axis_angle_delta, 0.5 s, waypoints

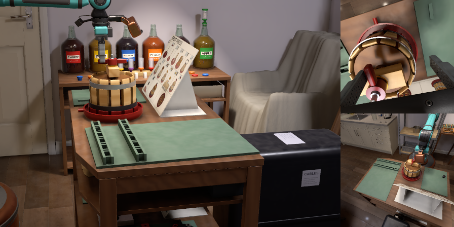R 652 -131 227, 0 0 -100, 22 98 0, 110. Camera 155 -1996 594, 37 88 -30, 92 -39 1

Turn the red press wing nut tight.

position: 7.5 3.0 -0.2; rotation: 0.46 0.87 -0.18 0.2; gripper: 11.0
